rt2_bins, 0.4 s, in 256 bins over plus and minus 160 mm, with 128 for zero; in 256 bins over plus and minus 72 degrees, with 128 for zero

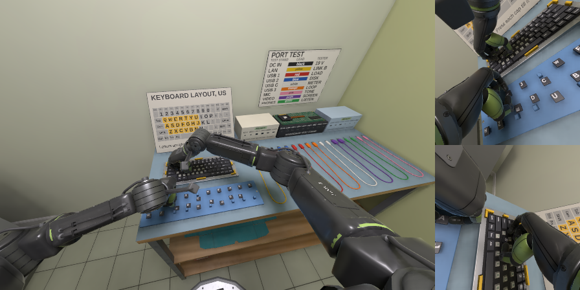R 555 55 10, 7 -3 -100, 45 89 0, 14, tips 17 26 106, 17 67 107, 7 43 74, -10 40 66, -21 39 59. L 426 84 5, -1 -1 -100, -100 2 1, 4, tips 17 -33 106, 18 -59 109, 6 -45 63, -10 -43 56, -22 -41 51. Base. Camera 106 -17 515, 75 -16 -64, -20 -98 0

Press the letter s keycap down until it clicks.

0 130 131 127 128 128 127 216 128 128 128 128 128 128 128 128 128 128 128 128 128 128 128 128 128 128 128 128 128 255 128 128 128 128 128 128 128 128 128 128 128 128 128 128 128 128 128 128
